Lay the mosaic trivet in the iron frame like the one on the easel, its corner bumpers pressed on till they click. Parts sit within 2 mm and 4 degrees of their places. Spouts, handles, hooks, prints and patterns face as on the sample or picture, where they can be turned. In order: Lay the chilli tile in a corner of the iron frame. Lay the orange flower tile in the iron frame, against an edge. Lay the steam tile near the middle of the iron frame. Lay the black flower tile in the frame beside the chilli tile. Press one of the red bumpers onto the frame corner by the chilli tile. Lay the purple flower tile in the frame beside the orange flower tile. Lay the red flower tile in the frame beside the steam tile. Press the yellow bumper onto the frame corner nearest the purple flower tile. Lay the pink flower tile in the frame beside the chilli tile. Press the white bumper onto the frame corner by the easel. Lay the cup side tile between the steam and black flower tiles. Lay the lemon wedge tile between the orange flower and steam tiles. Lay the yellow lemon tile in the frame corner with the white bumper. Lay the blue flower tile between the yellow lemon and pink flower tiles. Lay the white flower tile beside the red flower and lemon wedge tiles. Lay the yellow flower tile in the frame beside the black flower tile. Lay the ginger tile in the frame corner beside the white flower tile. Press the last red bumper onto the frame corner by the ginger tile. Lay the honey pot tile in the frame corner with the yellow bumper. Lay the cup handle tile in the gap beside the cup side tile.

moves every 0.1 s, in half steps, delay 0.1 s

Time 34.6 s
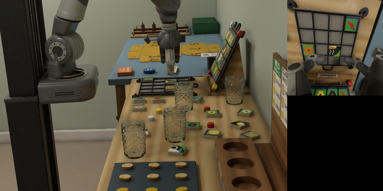C517 R522624732500600505504495600048t500463658i530623659m500535660r470622659e456495686

hold
hold
Ri500502498
B499500500
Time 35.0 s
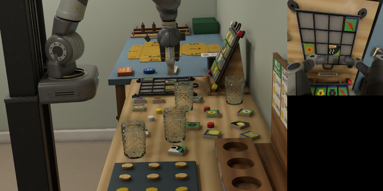C517 R522623732500600505504495600048t500463658i530623659m500535660r470622659e456495686

B490500500
B475500500
Ri500503497 B462500500
B457500500
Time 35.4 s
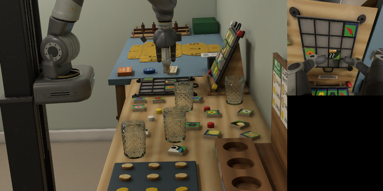C517 R513623732500600505504495600048t500463658i530623659m500535660r470622659e446495686

B461500500
B475500500
hold
hold
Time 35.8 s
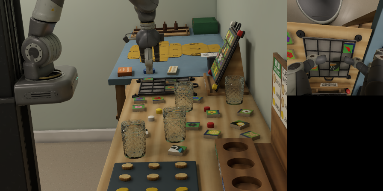C517 R501623731500600505504495600048t500463658i530622659m500535660r470622659e434495685

hold
hold
hold
hold
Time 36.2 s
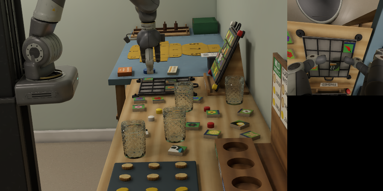C517 R502623731500600505504495600048t500463658i530622659m500535660r470622659e435495685

hold
hold
R501484497
R500464491
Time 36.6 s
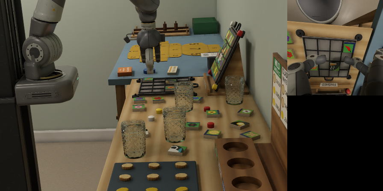C517 R502621731500600505504495600048t500463658i530622659m500535660r470622659e434494685

R499442468
R501430443
R504436420
R506450405
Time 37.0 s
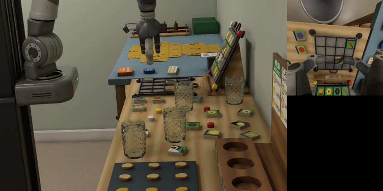C517 R502608720501600505504495600048t500463658i530622659m500535660r470622659e421491687

R510464397
R511472395
R513480391
R516484392
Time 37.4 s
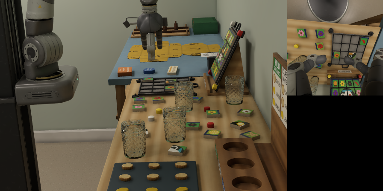C517 R504602697501600505504495600048t500463658i530622659m500535660r470622659e415490686

R518488392
R521492393
R523496394
R527498392500498500500
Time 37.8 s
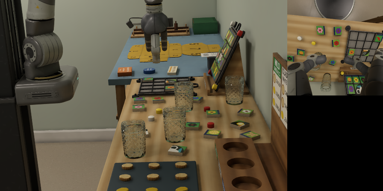C517 R509600673500600505504495600048t500463658i530622659m500535660r470622659e419491681

R528498394
R530500395
R533500396
R536500397
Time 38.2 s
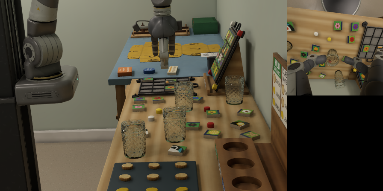C517 R516599650500600506503494600048t500463658i530622659m500535660r470622659e427494671

R536500397e536524443
R539500400
R541500399
R542506403
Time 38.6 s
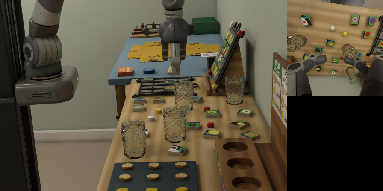C517 R524599627500600506503494600048t500463658i530622659m500535660r470622659e437500658

R539526415
R535548430
R526568454
R516578471
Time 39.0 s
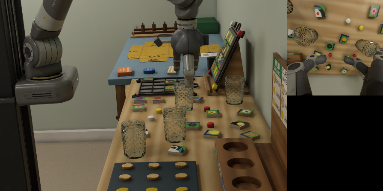C517 R531609612499600506503494600048t500463658i530622659m500535660r470622659e446510647

R507572486
R504562494
R502554499
R502550499499498498500
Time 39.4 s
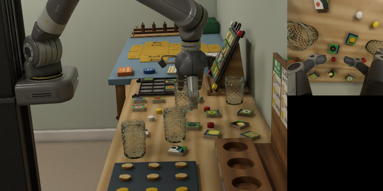C517 R533623609500600506503494600048t500463658i530622659m500535660r470622659e450515643

R502546499
R500536500
R498520501
R498506501
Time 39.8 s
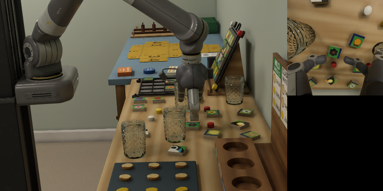C517 R533631609500600505502495600048t500463658i530622659m500535660r470622659e452517641

hold
hold
hold
R502506499
R502514499498502501500
